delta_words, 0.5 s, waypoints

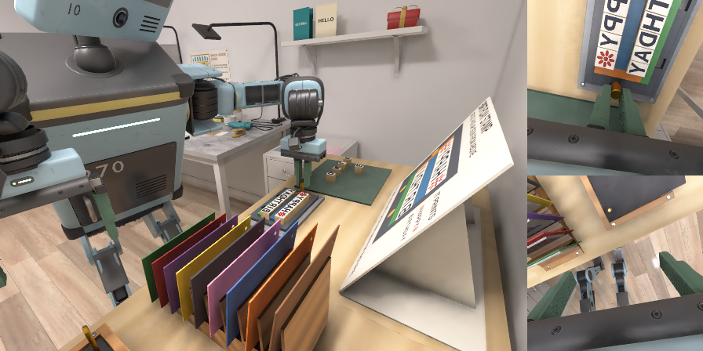R -278 205 259, -1 100 0, -74 0 -67, 110. L 88 311 633, -1 100 -1, -82 0 58, 13. Base. Camera 366, -3 41 91, 100 7 0

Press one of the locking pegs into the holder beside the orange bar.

R right 0 L left 1 down 9 tipnear 1 close 13 B500500500
